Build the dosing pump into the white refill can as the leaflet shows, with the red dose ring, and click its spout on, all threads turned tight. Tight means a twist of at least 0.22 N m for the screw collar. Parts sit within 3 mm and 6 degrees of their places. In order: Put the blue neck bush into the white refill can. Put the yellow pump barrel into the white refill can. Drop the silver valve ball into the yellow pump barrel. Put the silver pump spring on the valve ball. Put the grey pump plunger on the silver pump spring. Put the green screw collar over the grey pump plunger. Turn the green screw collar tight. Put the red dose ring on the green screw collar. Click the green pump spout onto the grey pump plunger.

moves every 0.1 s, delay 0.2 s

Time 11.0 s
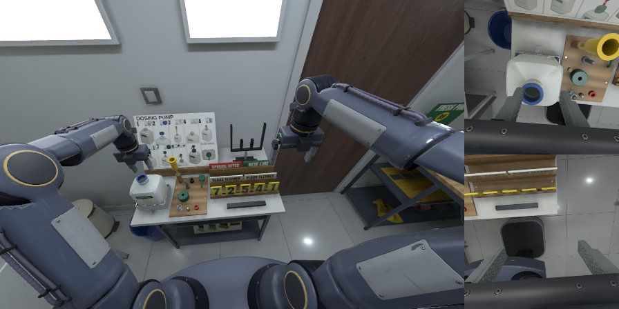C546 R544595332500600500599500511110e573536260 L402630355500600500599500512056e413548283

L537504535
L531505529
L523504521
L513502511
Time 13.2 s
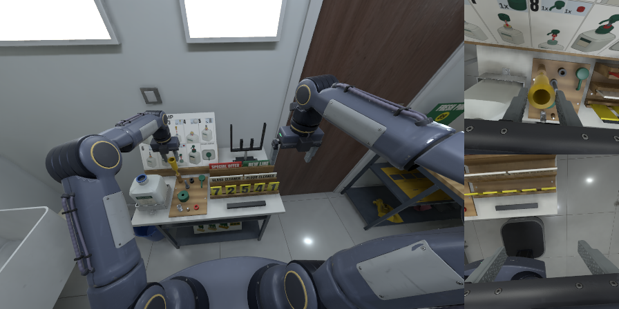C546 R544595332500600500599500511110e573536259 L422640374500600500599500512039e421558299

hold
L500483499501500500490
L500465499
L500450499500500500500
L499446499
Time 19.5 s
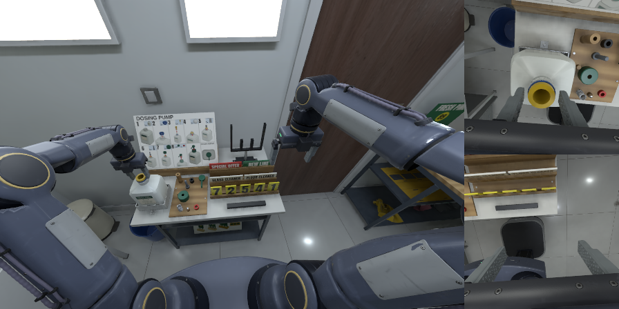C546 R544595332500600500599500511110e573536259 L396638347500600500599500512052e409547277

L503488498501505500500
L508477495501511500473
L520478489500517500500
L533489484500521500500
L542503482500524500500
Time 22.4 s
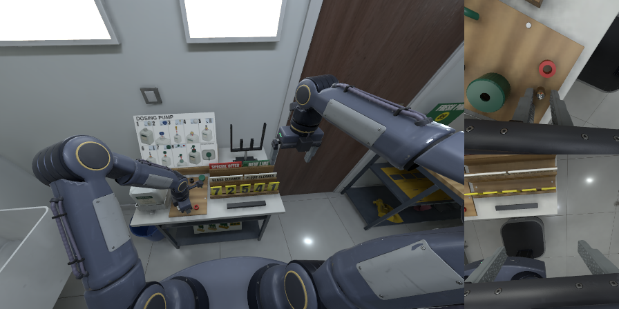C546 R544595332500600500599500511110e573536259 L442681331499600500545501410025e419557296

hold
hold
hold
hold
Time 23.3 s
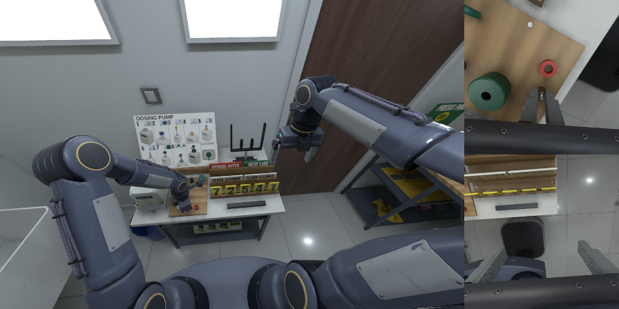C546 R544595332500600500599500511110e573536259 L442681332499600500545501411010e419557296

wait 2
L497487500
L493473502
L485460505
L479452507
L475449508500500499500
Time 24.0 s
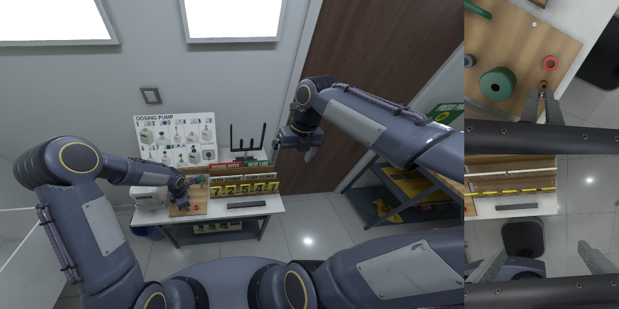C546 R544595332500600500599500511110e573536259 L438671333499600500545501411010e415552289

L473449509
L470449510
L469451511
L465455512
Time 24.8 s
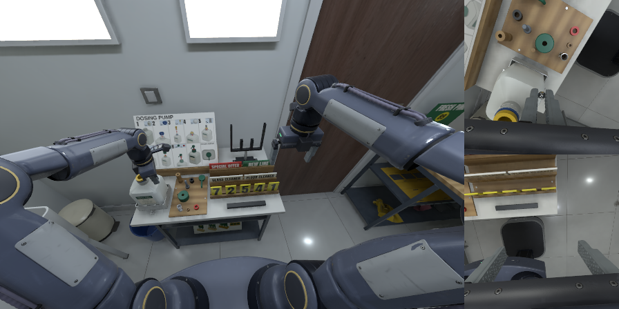C546 R544595333500600500599500511110e573536260 L411633343500600500545500411010e408544270

L466505510
L481512505
L493514502
L499509499
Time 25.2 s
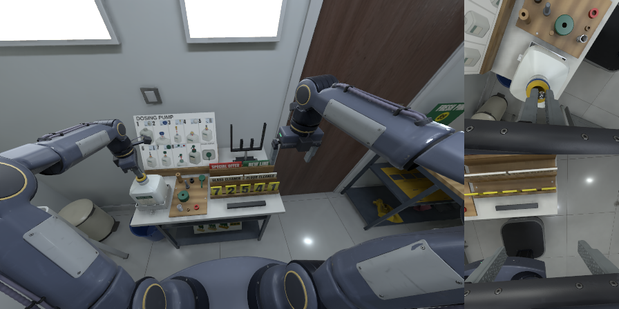C546 R544595332500600500599500511110e573536259 L396634347501600500545500411010e405548274

hold
hold
hold
L501500500500500500512
hold
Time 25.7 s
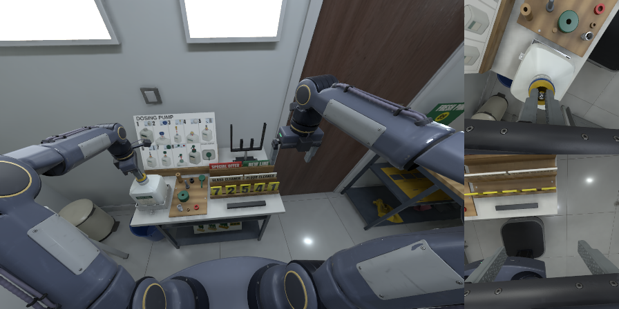C546 R544595332500600500599500511110e573536259 L396636347500600500545500411010e404549274

L500499499
hold
hold
hold
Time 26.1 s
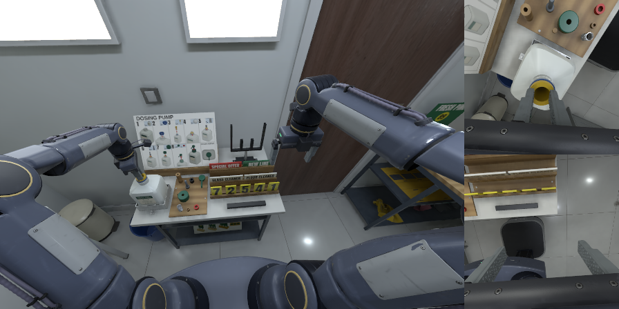C546 R544595332500600500599500511110e573536259 L396636347500600500545500411022e404549274

L503496499500498500500
L506489498500494500500
L514487496500489500512
L525490494500486500500
L535497493500484500500
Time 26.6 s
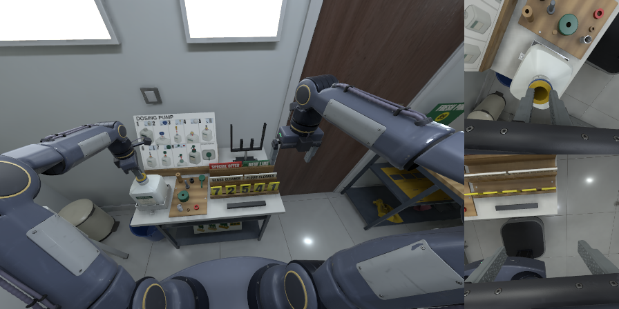C546 R544595332500600500599500511110e573536259 L398633347500600500553500415022e406547273

L539504491500483500500
L538511489500482500500
L535519487500481500500
L531526485500481500500
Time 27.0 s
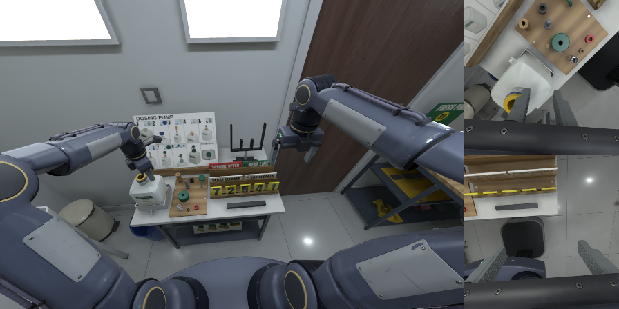C546 R544595332500600500599500511110e573536260 L413634343500600500572500430034e410544272

L526530485500481499500
L523533484500481499500
L520535485500482500500
L517535486500482500500
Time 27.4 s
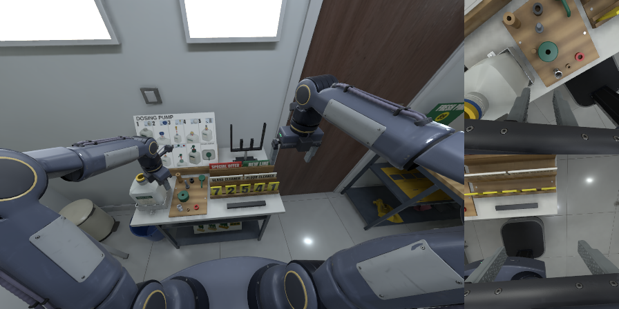C546 R544595332500600500599500511110e573536260 L425647338500600500588500453034e413544274

L515536488500483500500
L511533490500484500500
L507527494500486500500
L503517497500490500500
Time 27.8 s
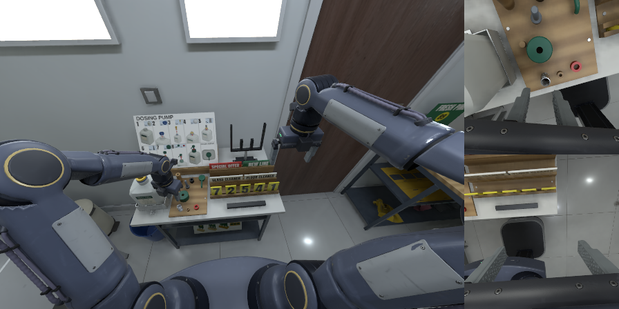C546 R544595332500600500599500511110e573536260 L431662333500600500597500476034e417546281

L501508498500495500500
hold
hold
hold
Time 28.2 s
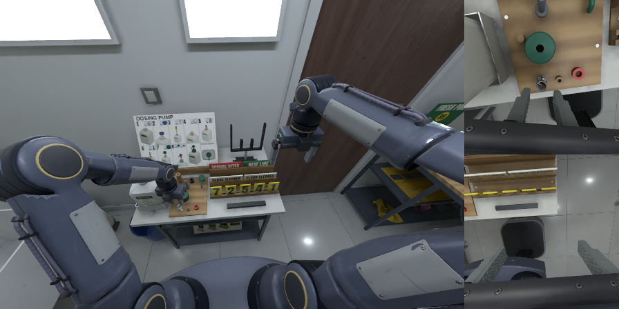C546 R544595332500600500599500511110e573536259 L432667332500600500599500486034e418548285

L500512499
L500524499e498513517
L500524499
L501515500
L500507499
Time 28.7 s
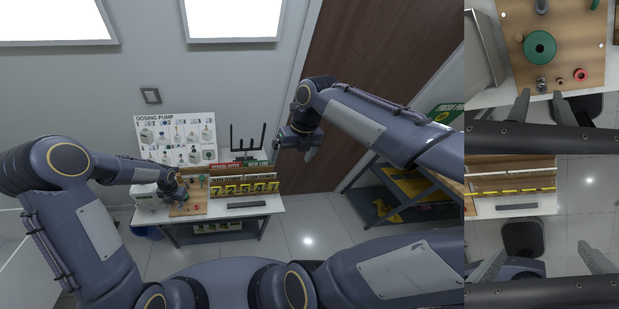C546 R544595332500600500599500511110e573536259 L432674332500600499599500486034e418552290

hold
hold
L500499499501500500483
hold
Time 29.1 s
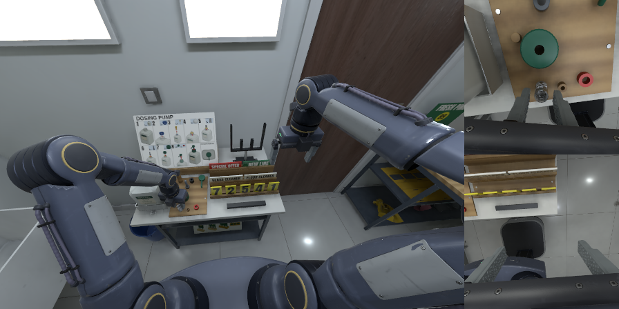C546 R544595332500600500599500511110e573536259 L432676332500600500599500485034e418552291

hold
hold
hold
hold
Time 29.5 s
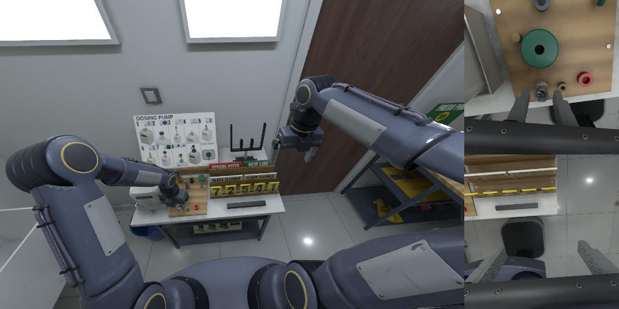C546 R544595332500600500599500511110e573536259 L432676332500600500599500485029e418552291

hold
hold
L499487500500500500496
L498472500
L495457500
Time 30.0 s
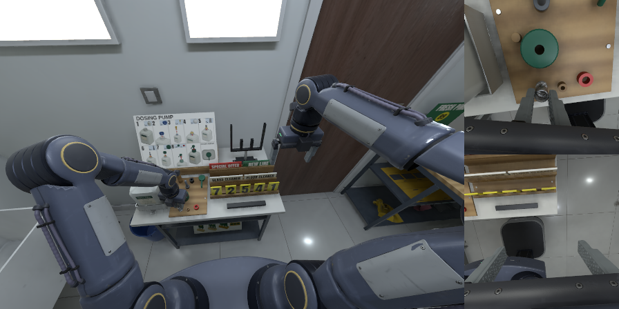C546 R544595332500600500599500511110e573536259 L432675332500600500599500485021e418551289

L491449501
L487446503
L484446504
L478449507499500500500
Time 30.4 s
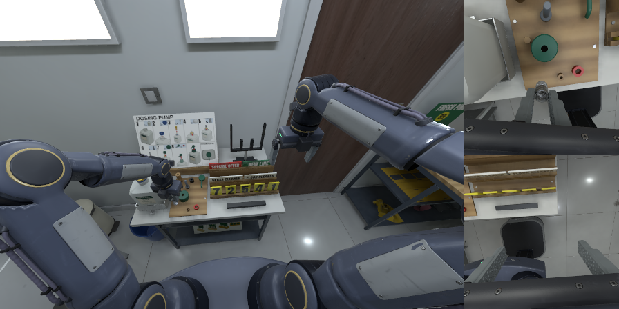C546 R544595332500600500599500511110e573536260 L429655333500600501599500485021e415544276

L471452511
L466459514
L461462516
L459468517
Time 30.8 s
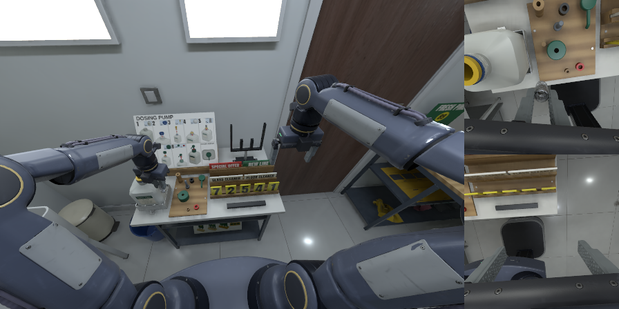C546 R544595333500600500599500511110e573536260 L417634338500600500599500485021e413541267

L457472519
L463484516
L471495513
L483505507
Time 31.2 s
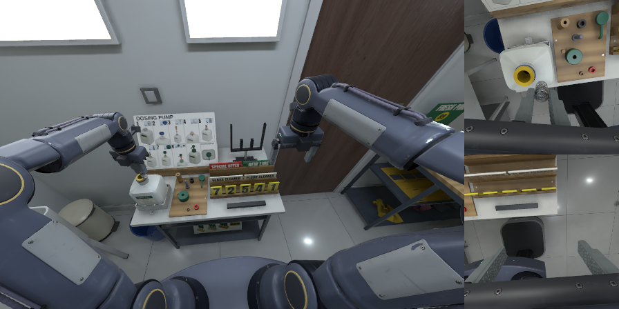C546 R544595332500600500599500511110e573536260 L400623345500600500599500485021e411543270

L494510502
L499508500
hold
hold
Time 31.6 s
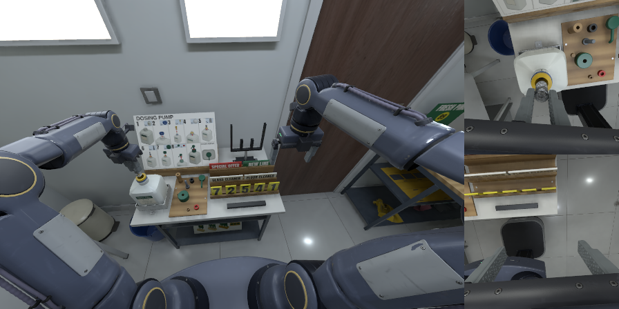C546 R544595332500600500599500511110e573536259 L396626347500600500599500485021e410545273

hold
L501500498
L501502498
L501503499
L500504499
L500505499
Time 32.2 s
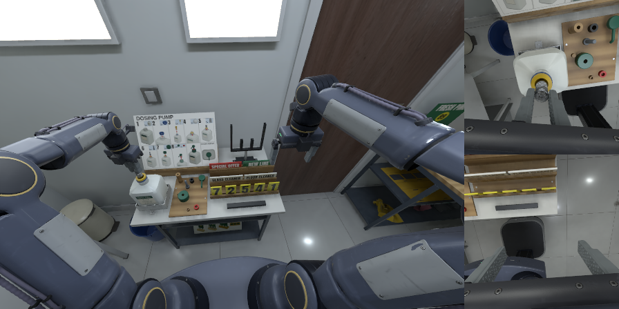C546 R544595332500600500599500511110e573536259 L396627347500600500599500485021e409545273

L500505499
L500505499
L500504499
L501504499
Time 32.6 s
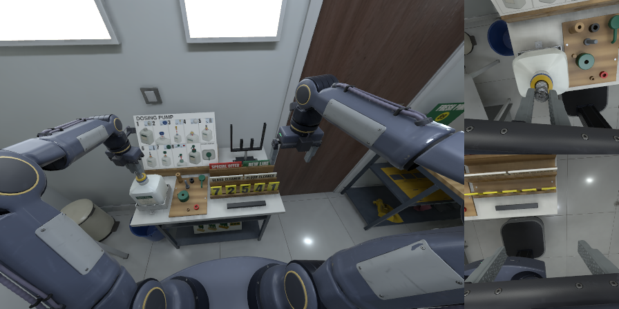C546 R544595332500600500599500511110e573536259 L396629347500600500599500485021e409546274

L501505499
L500505499
L500505499
L500504499
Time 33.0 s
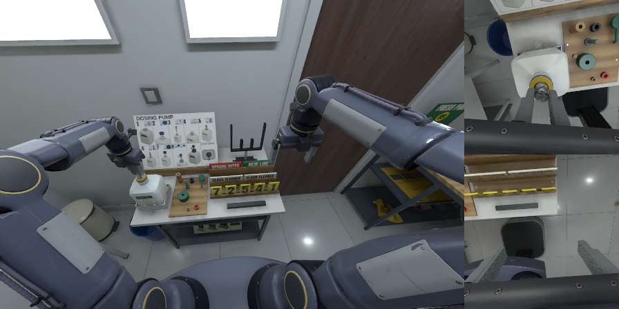C546 R544595332500600500599500511110e573536259 L396632347500600500599500485021e409546275

L500504499
L500504499
L500505499
L500505499
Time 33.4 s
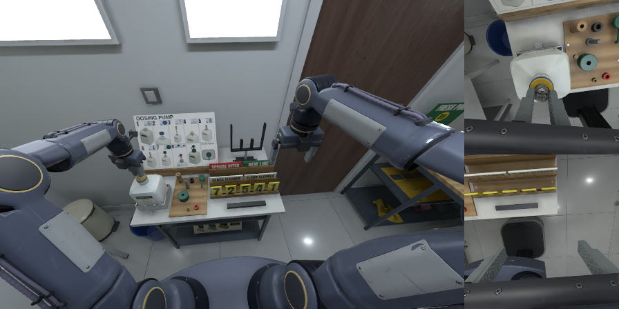C546 R544595332500600500599500511110e573536259 L396634347500600500599500485021e409547275

L500505499
L501503499500500500511
L501501499
hold
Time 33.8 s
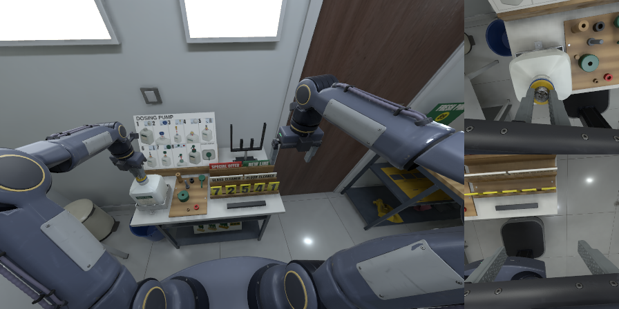C546 R544595332500600500599500511110e573536259 L396636347500600500599500485021e409547276

hold
hold
hold
hold
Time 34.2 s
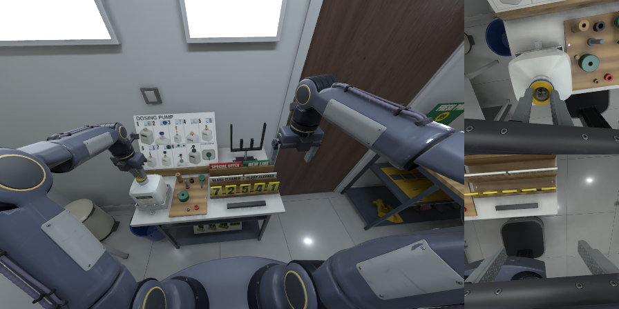C546 R544595332500600500599500511110e573536259 L396636347500600500599500485032e409547276

hold
L506492501500498500500
L515485505500496500493
L530487512500495500500
L542496517500495500500
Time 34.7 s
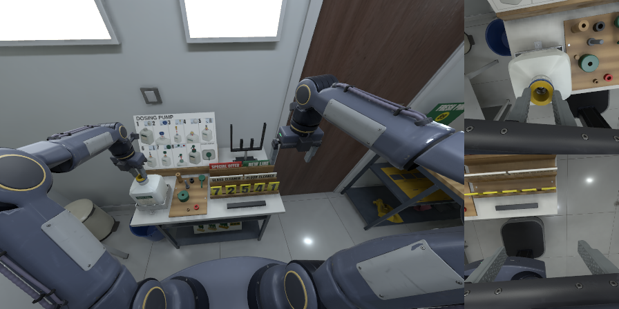C546 R544595332500600500599500511110e573536259 L398634348500600500599500487032e410546276

L546509519500494500500
L544521518500493500500
L539532516500493500500
L534539514501493500500
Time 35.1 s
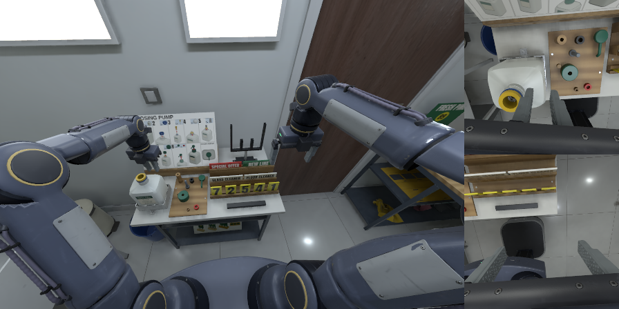C546 R544595332500600500599500511110e573536259 L414635355500600499600500496025e416548284

L530543513501493499500
L527543511501494499500
L522538509501495500500
L518529506500495500500
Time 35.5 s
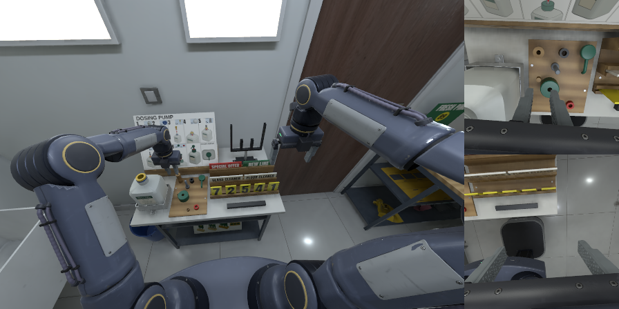C546 R544595332500600500599500511110e573536259 L428652362500600500600500506025e421555296

L510515503
L503505501
L499499499501500500500
hold
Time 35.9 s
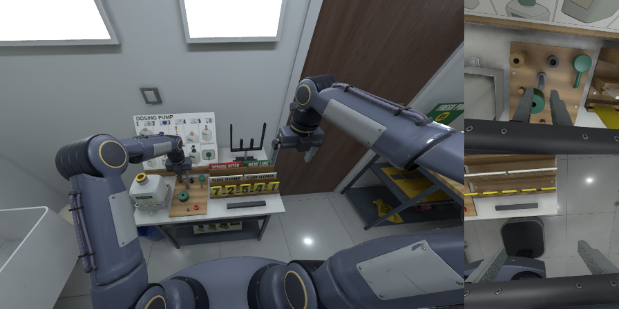C546 R544595332500600500599500511110e573536259 L434662364500600499599500512025e424559301

L500499499
L500501500
L500513499
L499525499
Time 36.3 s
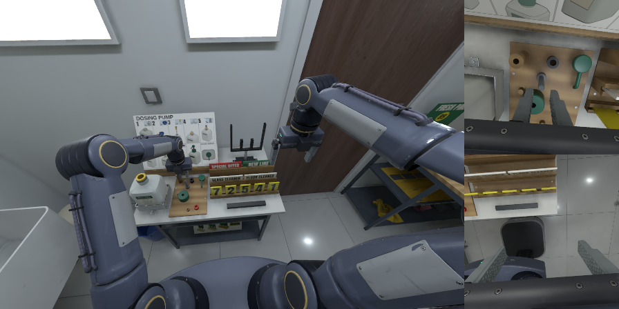C546 R544595332500600500599500511110e573536259 L434662364500600500599500512025e424559301

L499525499
L499516499
L500506499
hold
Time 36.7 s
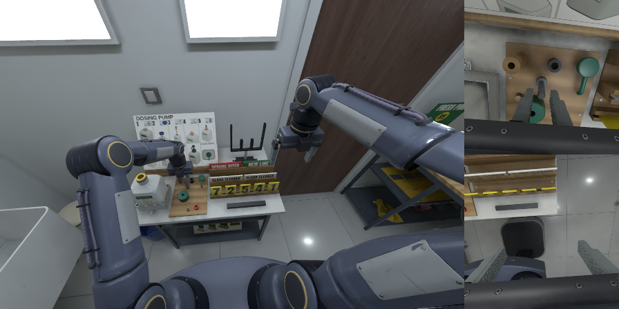C546 R544595332500600500599500511110e573536259 L434671364500600500599500512025e424563304

hold
L500500499500500500482
hold
L500499499
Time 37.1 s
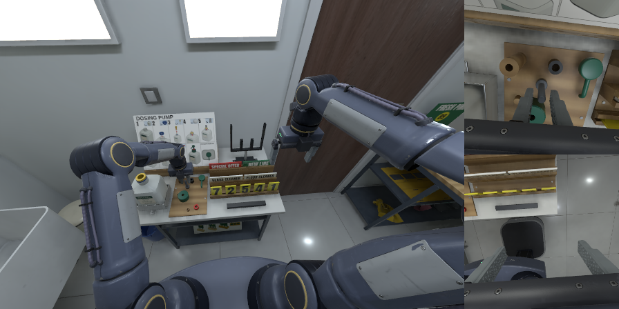C546 R544595332500600500599500511110e573536259 L434672364500600500599500512025e424564305

hold
hold
hold
hold
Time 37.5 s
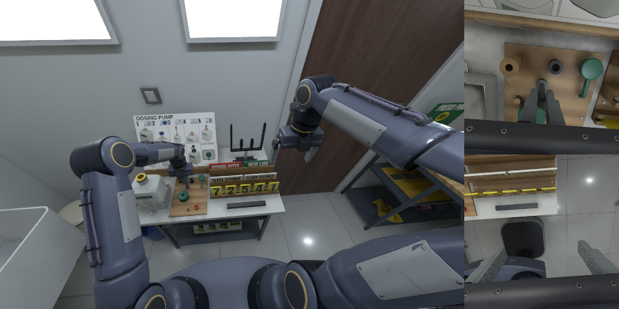C546 R544595332500600500599500511110e573536259 L434672364500600500599500512010e424564305

L500500499500500500496
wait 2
L500486499
L499472499
L497456498
L495448496
L491442495
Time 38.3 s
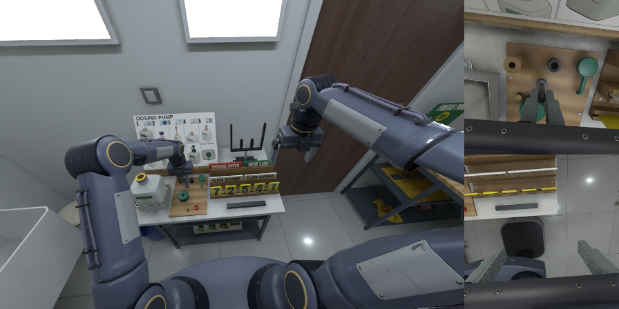C546 R544595332500600500599500511110e573536259 L434665364500600500599500512010e424559300

L486446492
L477449489
L469455486
L462459483
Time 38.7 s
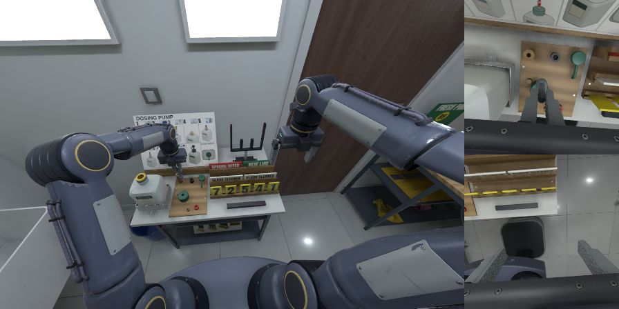C546 R544595332500600500599500511110e573536259 L429642362500600500599500512010e421550289

L460466481
L456470480
L453474479500500501500
L458483481
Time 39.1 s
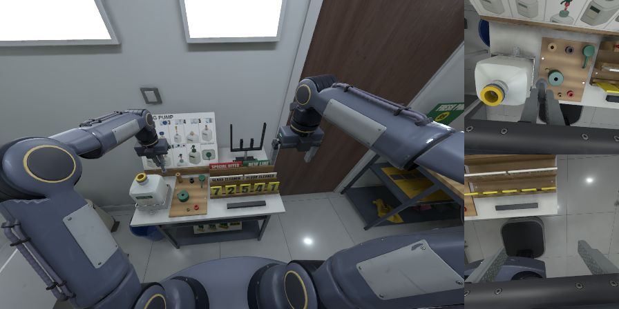C546 R544595332500600500599500511110e573536259 L414626355500600500599500512010e416545278

L466493484
L478503490
L490509495
L498507498
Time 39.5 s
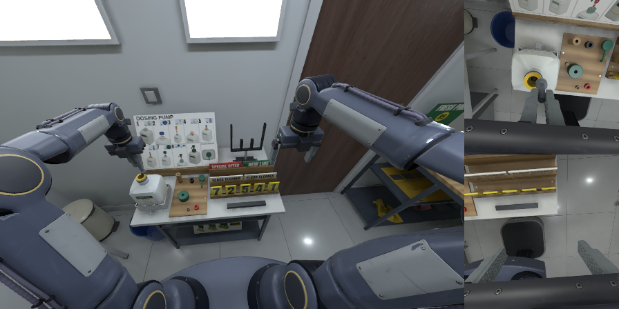C546 R544595332500600500599500511110e573536260 L397620348500600500599500512010e412544273

L500502499
hold
hold
hold
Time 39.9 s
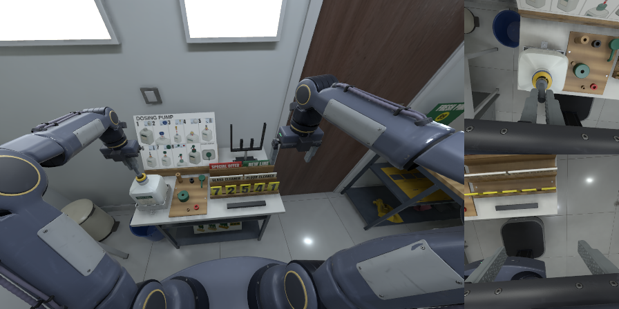C546 R544595332500600500599500511110e573536259 L396622347499600500599501512010e412544273

hold
L502500499
hold
L501499499
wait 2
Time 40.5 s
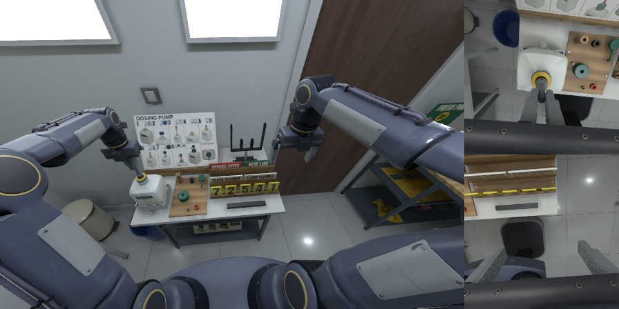C546 R544595332500600500599500511110e573536259 L396622347500600500599500512010e412544273

hold
L500501499
L500502499
L500504499
L500504499
L500504499
L500504499
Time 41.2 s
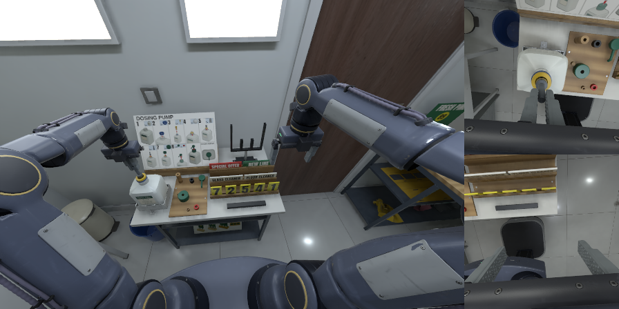C546 R544595332500600500599500511110e573536259 L396624347500600500599500512010e412544273

L500505499
L501505499
L501504499
L500504499
